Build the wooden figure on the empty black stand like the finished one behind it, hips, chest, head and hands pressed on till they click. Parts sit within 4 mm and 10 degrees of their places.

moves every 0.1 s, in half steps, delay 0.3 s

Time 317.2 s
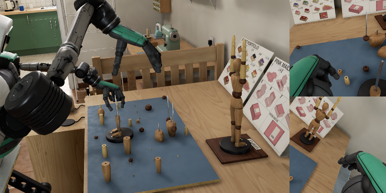C521 R491565476500600500599500517096t515488623i521606624m504606625r487607622l472604602e448555400 L460642592519592466413500451024t515481624i515426625m507457574r490460566l479461560e343590606

B500555500
B500558500
B500559501
B500559501
B500556501
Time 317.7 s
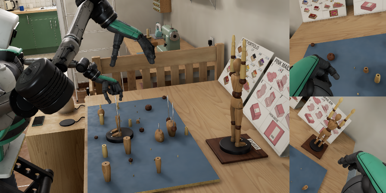C521 R486565502500600500598500517096t515488623i521606624m504606625r487607622l472604602e444555426 L455642618519592465413500451024t515481624i515426625m507457574r490460566l479461560e339590632

B500553500
B500548500
B500543500
B500536501
B500528500
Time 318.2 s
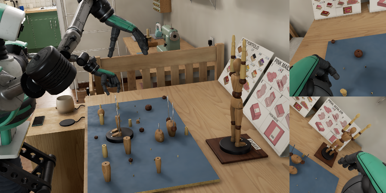C521 R481565531500600499598500517096t515488623i521606624m504606625r487607622l472604602e440555453 L450643647519592465413500451024t515481624i515426625m507457574r490460566l479461560e334590659

B500519500
B500510500
hold
hold
hold
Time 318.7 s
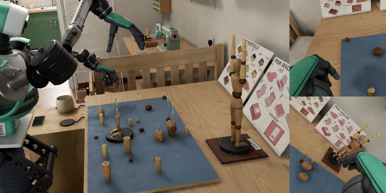C521 R479565546500600499598500517096t515488623i521606624m504606625r487607622l472604602e438555466 L448643662519592465413500451024t515481624i515426625m507457574r490460566l479461560e332590672

hold
hold
hold
Ri499500500m500491500r500498500
Ri497500500m500470494r500475500l501490505
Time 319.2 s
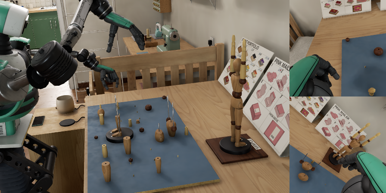C521 R479565545500600500598500518096t515488623i521606624m504606625r487607622l472604602e438555466 L448642661519592465413500451024t515481624i515426625m507457574r490460566l479461560e332590672

Ri495500500m501447474r501445484l504460505
Ri495500500m502448453r502440459l507437484
Rm502468456r503460446l506447458
Rr501486460l503474456
Rr501498482l501496471
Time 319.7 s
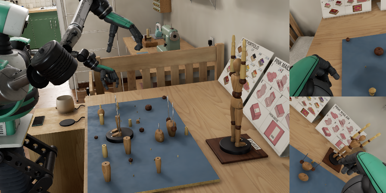C521 R479565545500600500598500518081t515488623i517605624m505564611r488566616l474579610e438555466 L448642661519592465413500451024t515481624i515426625m507457574r490460566l479461560e332590672

hold
Rm500500499r500500498l500500496
Rr500500499l500500498
hold
hold
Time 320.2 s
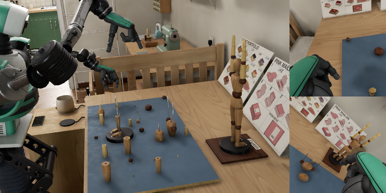C521 R479565545500600500598500518072t515488623i515605624m506544575r490540567l479539561e438555466 L448642661519592465413500451024t515481624i515426625m507457574r490460566l479461560e332590672

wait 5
R501508494t500505502i500490502 L506500489500502500500t500499500
R506518485504502502500t500510502i500484502 L512502477500506500500t500494500i501505500m500500499r500500499l500500499
R510538472508504502500t500511501i500484501 L524504454498510499500t500499500i501501500m500500501r500499500l500500499
R517556459511506501500t500512500i500488500 L535506435496514498500t500494500i501506500m500500499r500500499
R521574448513506500500t500510500i500489500 L543508414496520498500t500502500i500499500m500500501r500500501l500500501
R525586441517506502500t500511500i500488500 L549512404495522497500
